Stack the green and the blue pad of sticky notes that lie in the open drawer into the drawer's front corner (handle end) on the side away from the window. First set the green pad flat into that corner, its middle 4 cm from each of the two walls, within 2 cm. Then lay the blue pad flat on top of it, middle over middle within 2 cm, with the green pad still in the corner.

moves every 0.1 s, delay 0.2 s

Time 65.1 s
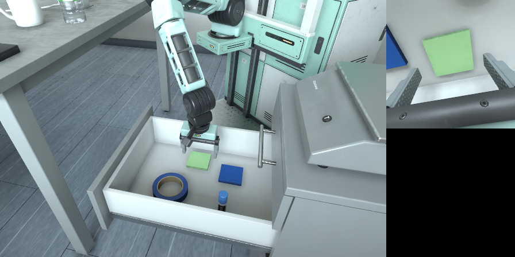C538 R502657414503599510403500524100e476533457

R499513499
R499514499
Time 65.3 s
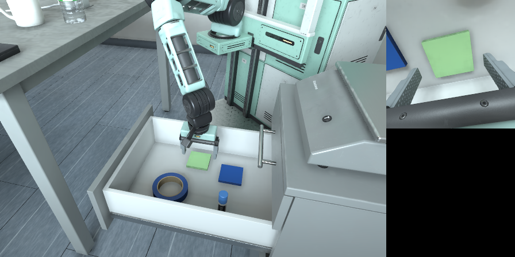C538 R502660414503599510403500524100e476535457

R499512499
R500508500
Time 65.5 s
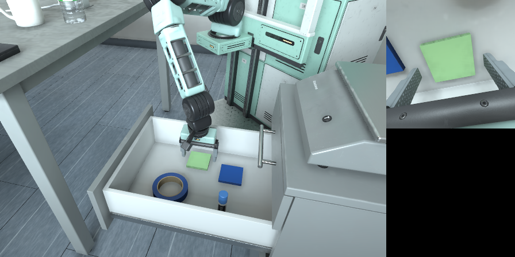C538 R501662413503599510403500524100e476538456

R501504500
hold
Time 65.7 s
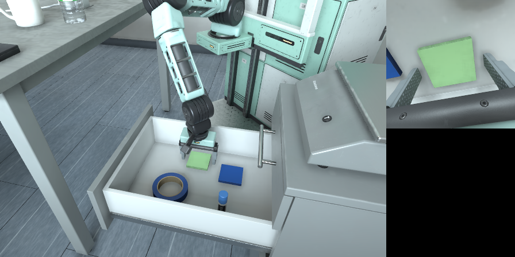C538 R501664413503599511403500524100e476539455

hold
R500499500500500500472
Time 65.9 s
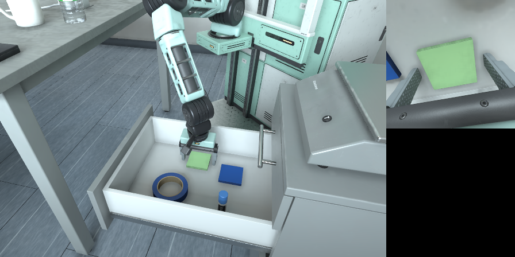C538 R501665413503599511403500524100e476540455

hold
hold
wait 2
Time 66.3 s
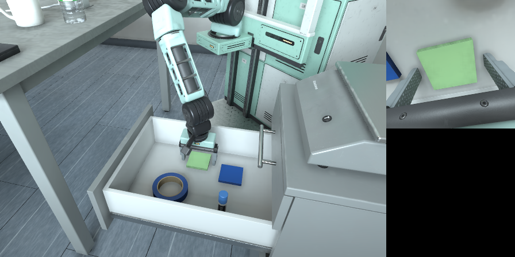C538 R501665413503599511403500524079e476540455

hold
R500498500
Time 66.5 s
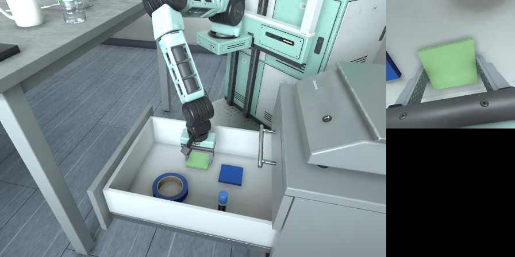C538 R501665413503599511403500524075e476540455

R498493501500500500496
R493486503
R481482507
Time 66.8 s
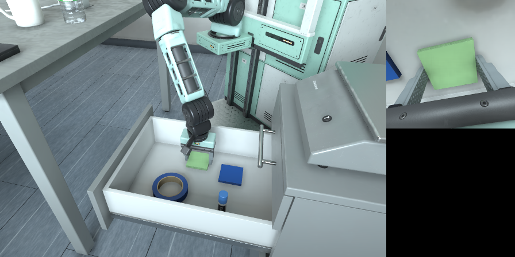C538 R501664413503599511403500524075e476539456

R468482512
R459487515
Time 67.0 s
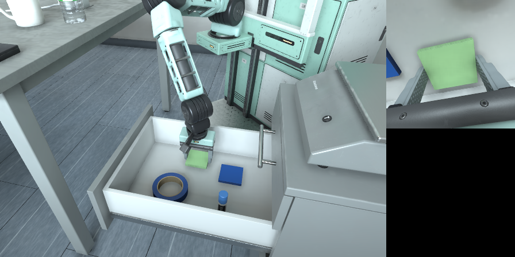C538 R497660415503599510403500524075e473536458

R457493516
R460499515
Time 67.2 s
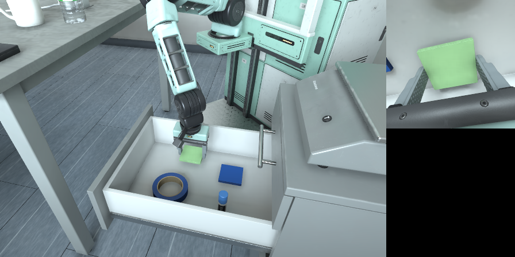C538 R491657417503599510403500524075e468534464

R468502512
R478504508
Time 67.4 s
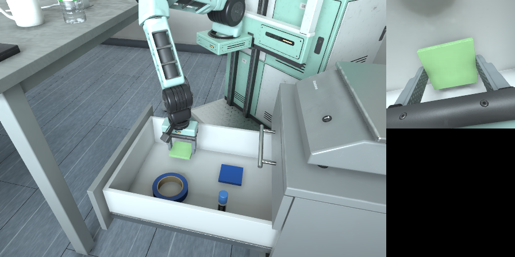C538 R480657421503599510403501524075e463534469

R487506505
R494504502
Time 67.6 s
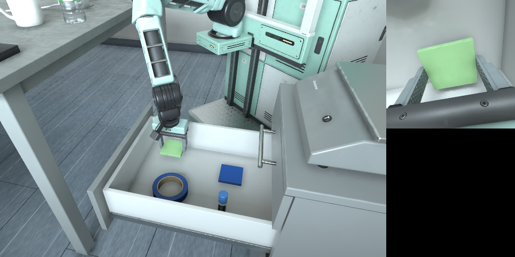C538 R475658423503599510403501524075e461535471

hold
R500499500
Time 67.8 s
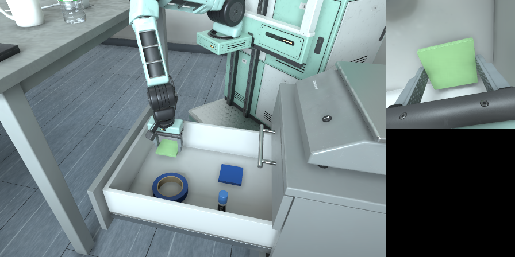C538 R473659424503599511403501524075e460536471

hold
hold
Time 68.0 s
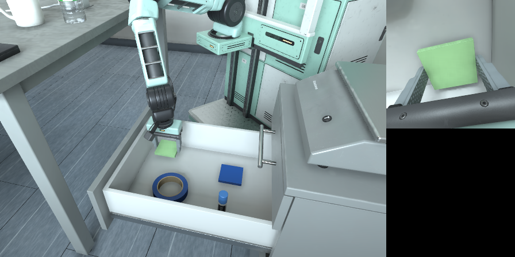C538 R473659424503599511403500524075e460536471

R499501504
R497505508
R497508508
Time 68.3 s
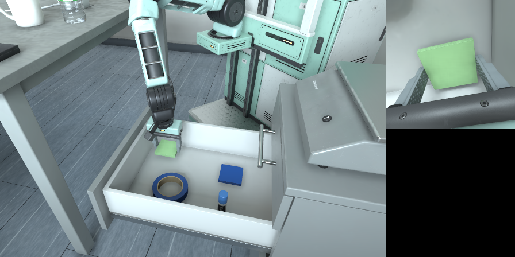C538 R473660424503599511403500524075e460536472

R498509507
R499508505
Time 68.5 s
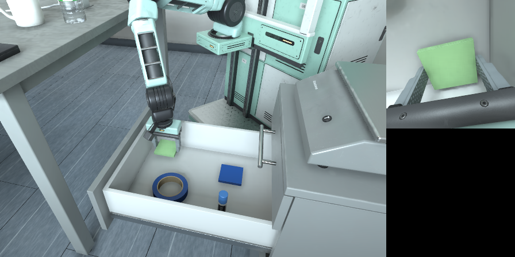C538 R472662426503599511403500524075e459536472

R500506503500500500510
R500504501500500500508
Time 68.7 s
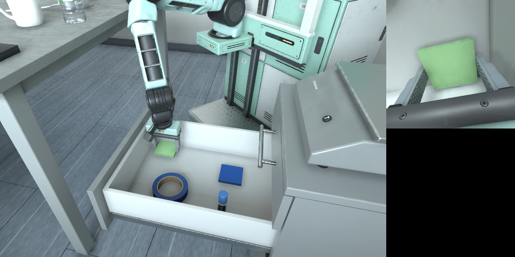C538 R472664427503599511403500524075e459538472

hold
hold
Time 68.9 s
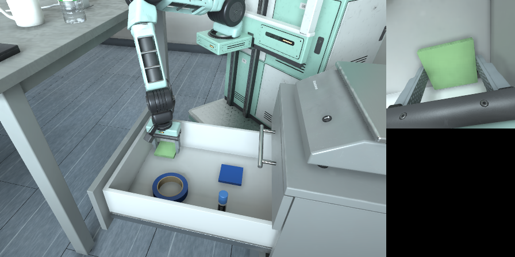C538 R472665428503599511403500524075e459538472

hold
R500497500500499504500
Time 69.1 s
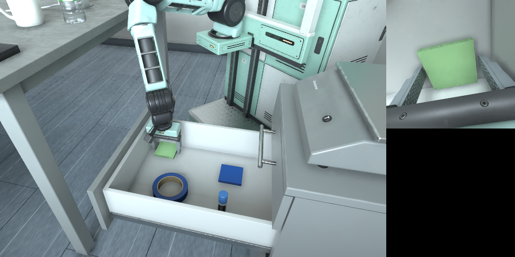C538 R471665427503599511403500524085e459538472

R500495500502499510500
R500493500503499513500
